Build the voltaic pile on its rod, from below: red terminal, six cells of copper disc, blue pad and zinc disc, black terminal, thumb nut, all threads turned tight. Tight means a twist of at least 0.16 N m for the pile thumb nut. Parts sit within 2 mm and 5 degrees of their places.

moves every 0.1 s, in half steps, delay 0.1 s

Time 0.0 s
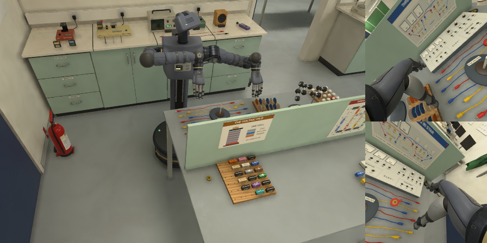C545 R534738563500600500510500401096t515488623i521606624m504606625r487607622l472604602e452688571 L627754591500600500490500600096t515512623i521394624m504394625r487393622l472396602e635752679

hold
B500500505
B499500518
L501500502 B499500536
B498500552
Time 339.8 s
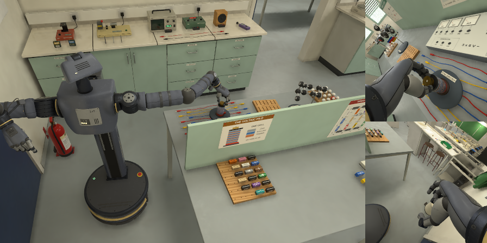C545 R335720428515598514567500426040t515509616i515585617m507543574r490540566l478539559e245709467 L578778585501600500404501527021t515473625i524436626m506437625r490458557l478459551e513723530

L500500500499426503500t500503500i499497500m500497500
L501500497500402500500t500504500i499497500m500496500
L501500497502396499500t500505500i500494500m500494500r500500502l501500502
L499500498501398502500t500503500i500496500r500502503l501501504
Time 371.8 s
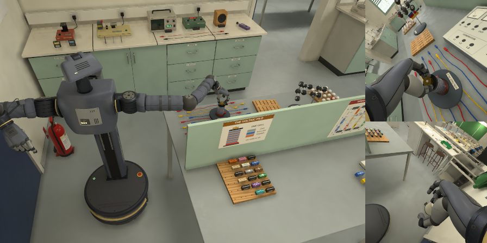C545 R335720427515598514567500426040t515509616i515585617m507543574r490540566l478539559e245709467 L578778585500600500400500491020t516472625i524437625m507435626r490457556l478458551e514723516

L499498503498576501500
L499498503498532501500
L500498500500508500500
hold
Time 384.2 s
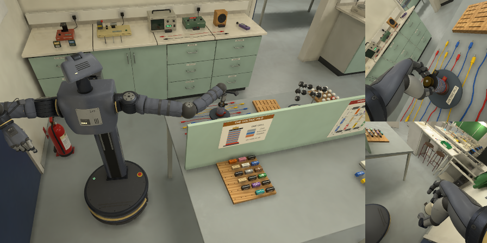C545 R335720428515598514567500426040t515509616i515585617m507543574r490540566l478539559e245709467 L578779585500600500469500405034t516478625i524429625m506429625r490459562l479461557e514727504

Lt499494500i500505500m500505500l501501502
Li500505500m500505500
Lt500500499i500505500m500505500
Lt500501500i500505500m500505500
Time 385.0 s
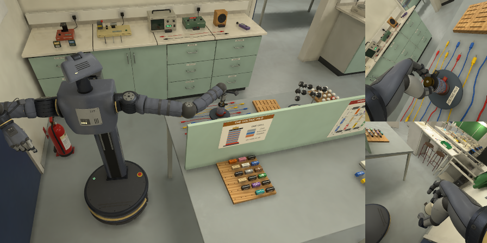C545 R335720428515598514567500426040t515509616i515585617m507543574r490540566l478539559e245709467 L578779585500600500469500405024t515476625i524437626m506437626r490459566l479461560e514727504

Lt504465486m499515493r500500497
Li498517494m500516493r500500497l501499497
Lt504466486
Lr500500497
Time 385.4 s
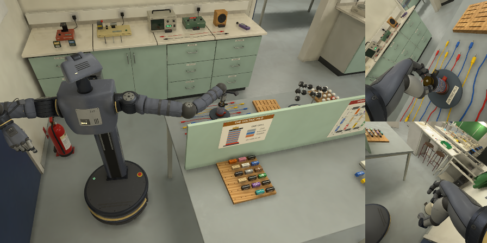C545 R335720427515598514567500426040t515509616i515585617m507543574r490540566l478539559e245709467 L578779585500600500469500405021t515472624i524437625m506437625r490460562l479461556e514727504

Lr500499497l500500498
hold
L503498501500504500500r500499497l500500498
L501498502500516500500
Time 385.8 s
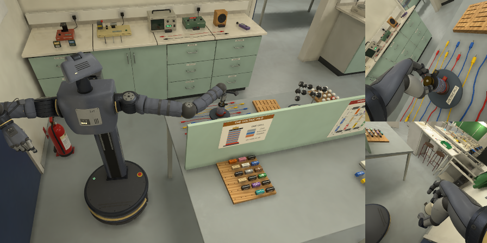C545 R335720428515598514567500426040t515509616i515585617m507543574r490540566l478539559e245709467 L578779585500600500469500405021t515472624i525437625m507437625r490459559l479460553e514727504

L500498500500528500500
L502498499502534499500r500499499l500499499
L503498498502536499500
L503498498500536500500
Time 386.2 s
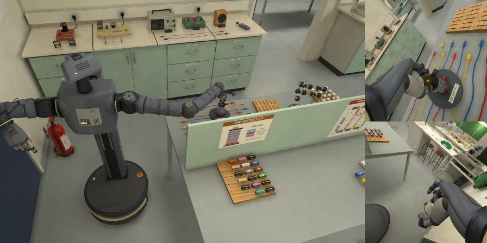C545 R335720428515598514567500426040t515509616i515585617m507543574r490540566l478539559e245709467 L578779585500600500454500411019t514472624i525437625m507439624r490458557l479460552e514726503

L503498498500536500500m499512494r499499499l500499499
L503498498500536500500
L504498495500538500500
L506498494499538498500
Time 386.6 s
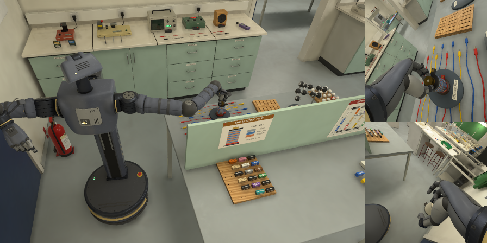C545 R335720428515598514567500426040t515509616i515585617m507543574r490540566l478539559e245709467 L578779586500600500433500426019t517472624i524436625m507440624r490457556l478459551e514724504

L506498494499538498500
L505498493500538500500
L505498493500536500500t499466486i497519493m499510495
L505498493499524498500
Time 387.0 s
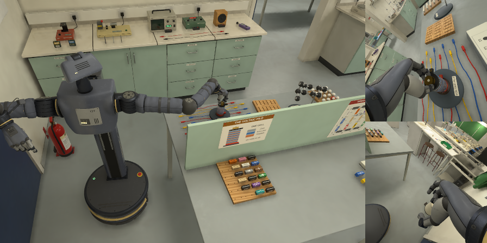C545 R335720428515598513567500426040t515509616i515585617m507543574r490540566l478539559e245709467 L578779586500600501416500446019t520472624i524435626m507441624r490457556l478458551e514723508

Lt496466486m499509496
hold
L503500494
Lt495467486m500508496
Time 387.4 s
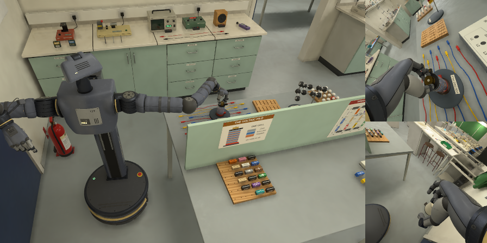C545 R335720428515598513567500426040t515509616i515585617m507543574r490540566l478539559e245709467 L578779586500600501411501454018t520472624i524435626m505441624r490457556l478458551e514723509

Lt497474491i498515495m500506497
Lt498491498i499505499m500502499
Lt500501500i500499500m500499500
Lt500502500i500498500m500498500
Lt500503500i500497500m500497500
Lt500503500i500496500m500496500
Lt498511499i500489499m500485500r500502504l500501504
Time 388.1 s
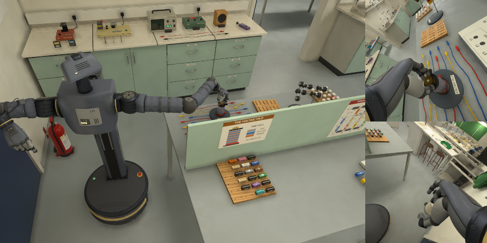C545 R335720428515598514567500426040t515509616i515585617m507543574r490540566l478539559e245709467 L578779585501600500411501454024t520475624i523432626m505438625r490457556l478458551e514723509

Lt497517500i500483500m501477500r500501504l500501503
Lt496518500i500482500m501472500r500502507l501502506
Lm501484500l501501503
Lm500495500r500500504
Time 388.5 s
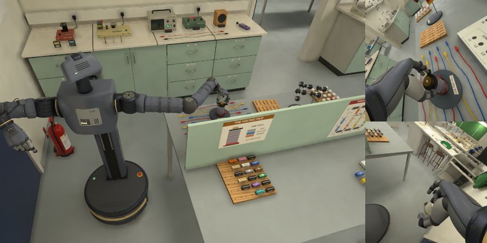C545 R335720428515598514567500426040t515509616i515585617m507543574r490540566l478539559e245709467 L578779585501600500411501455059t517490624i523416626m506416625r490459560l478460554e514723509

L500498500r500500502l500500502
Lr500500502
Lr500500502
Lr500500502l501500502
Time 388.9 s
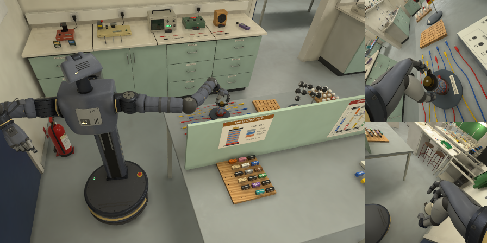C545 R335720428515598514567500426040t515509616i515585617m507543574r490540566l478539559e245709467 L578778585501600500411501455070t515496624i524411626m506411625r490459565l478461558e514723509

L500496500
L500488500
L498466501
L495442498
L484420495
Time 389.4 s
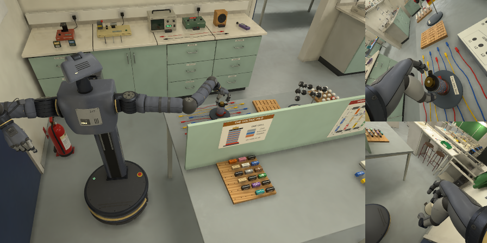C545 R335720428515598514567500426040t515509616i515585617m507543574r490540566l478539559e245709467 L578775585501600500411501455070t515496624i524411626m506411625r490459566l479461559e514723509

L470406492
L461402488
L458404487
L459406489
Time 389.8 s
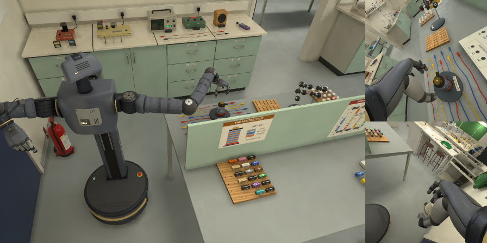C545 R335720428515598514567500426040t515509616i515585617m507543574r490540566l478539559e245709467 L573756583501600501411501455070t515496624i524411626m506411625r490459566l479461560e514723506

L462412489
L470434492
L481458495
L490480499
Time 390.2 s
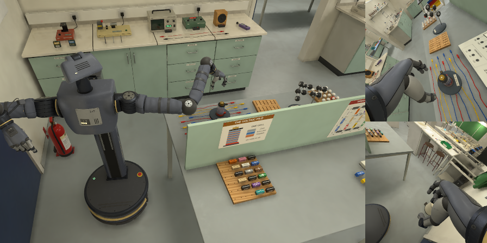C545 R335720428515598514567500426040t515509616i515585617m507543574r490540566l478539559e245709467 L565739581501600501411501455070t515496624i524411626m506411625r490459566l479461559e514723506

hold
hold
hold
hold
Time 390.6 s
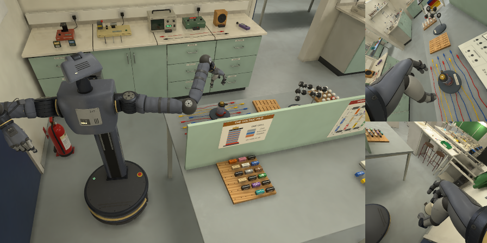C545 R335720428515598514567500426040t515509616i515585617m507543574r490540566l478539559e245709467 L564736580501600500411501455070t515496624i524411626m506411625r490459566l479461559e514722507

hold
hold
hold
hold
